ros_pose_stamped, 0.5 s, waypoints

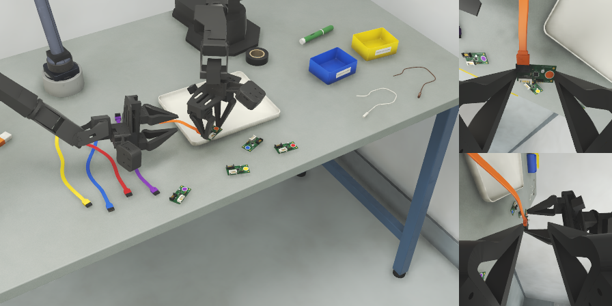R 404 60 105, 29 95 -13, -1 14 99, 32. L 448 135 81, 5 -6 -100, -33 94 -8, 49. Camera 1312 -526 995, -57 47 -67, 62 78 1
right_pose: {position: {x: 0.4042, y: 0.0602, z: 0.1054}, orientation: {x: 0.091, y: 0.747, z: 0.648, w: 0.116}}
right_gripper: {position: 0.0320}
left_pose: {position: {x: 0.4478, y: 0.1351, z: 0.0815}, orientation: {x: -0.167, y: 0.985, z: -0.035, w: 0.021}}
left_gripper: {position: 0.0488}

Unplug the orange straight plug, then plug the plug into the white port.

right_pose: {position: {x: 0.4135, y: 0.0949, z: 0.0979}, orientation: {x: 0.097, y: 0.746, z: 0.649, w: 0.113}}
left_pose: {position: {x: 0.4397, y: 0.1393, z: 0.1011}, orientation: {x: -0.178, y: 0.982, z: -0.059, w: 0.015}}
left_gripper: {position: 0.0441}
